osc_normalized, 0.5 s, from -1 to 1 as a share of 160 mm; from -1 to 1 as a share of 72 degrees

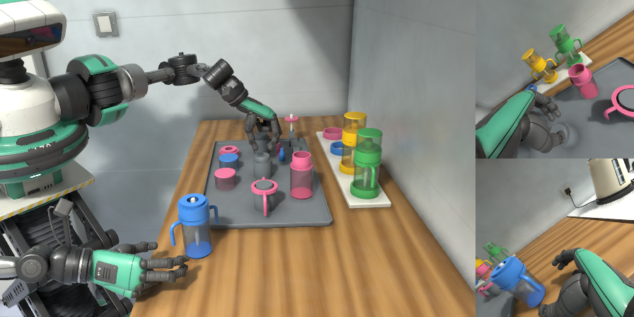R 548 27 47, -2 94 -34, 100 3 0, 74, tips 15 2 124, 24 91 125, 6 91 125, -10 40 66, -22 39 60. L 449 443 109, 2 -1 -100, -68 -73 -1, 24, tips 15 -27 125, 23 -66 125, 6 -66 125, -10 -41 66, -21 -39 59. Base. Camera 1083 -321 516, -63 66 -41, 74 67 -5

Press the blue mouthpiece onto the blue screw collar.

[0.000, 0.000, 0.000, 0.000, 0.000, 0.000, -0.55, 0.000, 0.000, 0.000, 0.000, 0.000, 0.000, 0.000, 0.000, 0.000, 0.000, 0.000, 0.000, 0.000, 0.000, 0.000, -0.136, 0.510, -0.098, -0.006, 0.002, 0.688, 0.49, 0.000, 0.000, 0.000, 0.000, 0.000, 0.000, 0.000, 0.000, 0.000, 0.000, 0.000, 0.000, 0.000, 0.000, 0.000, 0.000, 0.000, 0.000]
